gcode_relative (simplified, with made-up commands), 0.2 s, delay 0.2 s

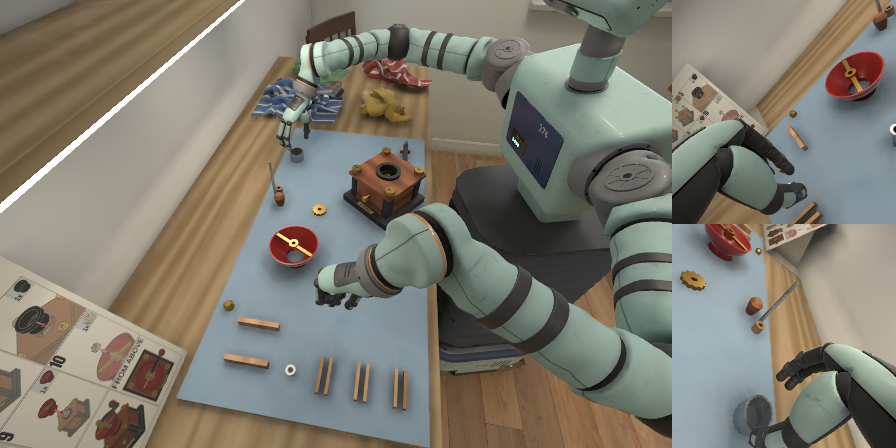R 632 -200 77, -1 1 -100, 78 63 0, 51, tips 13 8 105, 20 71 106, 5 71 105. L 569 323 141, -2 1 -100, -97 25 3, 5, tips 13 -26 104, 13 -52 105, 5 -37 63. Camera 598 555 594, -6 -65 -76, -100 9 0

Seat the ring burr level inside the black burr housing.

T1 G91 G1 X0.4 Y-0.8 Z-1.3 A0.0 B0.0 C0.0 S51.0
T2 G91 G1 X0.0 Y0.0 Z0.0 A0.0 B0.0 C0.0 S5.6
